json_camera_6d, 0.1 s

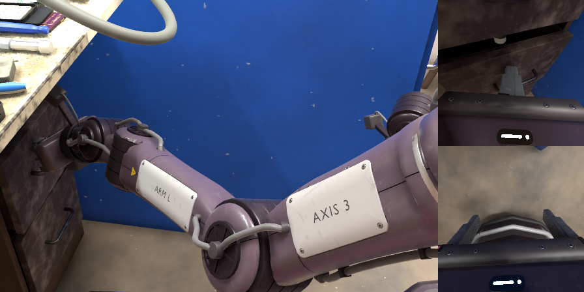R 293 120 910, 0 77 64, 91 -27 32, 110. L -316 -2 920, -71 3 70, 61 -48 63, 0. Camera 967, 1 -79 -61
{"right": {"position": [0.293, 0.120, 0.910], "rotation": [-0.422, -0.583, 0.695, 0.907, -0.273, 0.322], "gripper": 0.110}, "left": {"position": [-0.316, -0.002, 0.920], "rotation": [-0.357, -0.876, -0.325, 0.606, -0.482, 0.633], "gripper": 0.000}}

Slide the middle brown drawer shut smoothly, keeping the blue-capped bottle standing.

{"right": {"position": [0.293, 0.120, 0.910], "rotation": [-0.422, -0.582, 0.695, 0.906, -0.273, 0.322], "gripper": 0.110}, "left": {"position": [-0.325, -0.003, 0.921], "rotation": [-0.357, -0.876, -0.325, 0.605, -0.481, 0.634], "gripper": 0.000}}
